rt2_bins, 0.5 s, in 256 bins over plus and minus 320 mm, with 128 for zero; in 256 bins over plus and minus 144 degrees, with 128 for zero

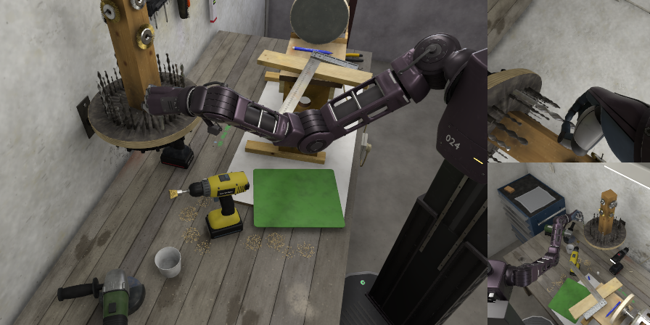R 613 -477 1329, -4 -97 -26, 100 -4 -1, 1, tips 15 27 90, 16 43 91, 6 38 52, -8 36 47, -18 35 42. Camera 784 274 1875, -33 -61 -72, -88 48 0

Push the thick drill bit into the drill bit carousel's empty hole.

0 127 123 126 129 128 128 255 128 128 128 128 128 128 128 128 128 128 128 128 128 128 128
